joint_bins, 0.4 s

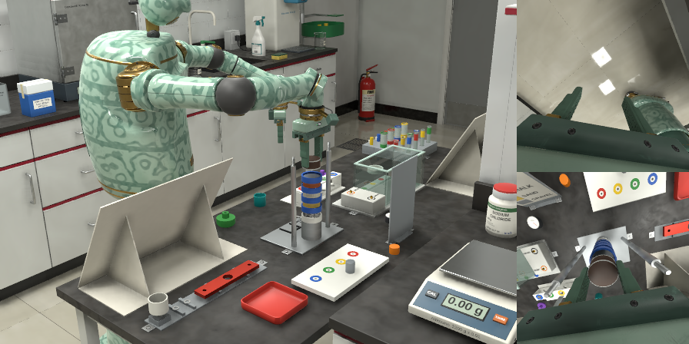R joints 102 39 -99 95 124 -101 128, 510 -196 240, 1 -1 -100, -65 -76 0, 47. L joints 74 72 -94 67 114 -73 15, 432 580 68, 0 0 -100, -1 -100 0, 73. Torso joints 340. Base. Camera 411 -1768 794, -3 94 -35, 100 2 -3

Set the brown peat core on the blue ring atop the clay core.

121 128 129 125 124 132 121 78 128 128 128 128 128 128 128 169 128 128 128 128
